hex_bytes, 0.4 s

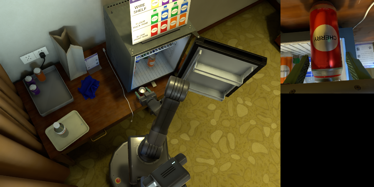R 137 1479 628, -39 53 75, -89 0 -46, 68. Base. Camera 2343, 8 92 38, 100 -9 0

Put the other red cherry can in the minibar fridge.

7FD80080180080080094A800800800
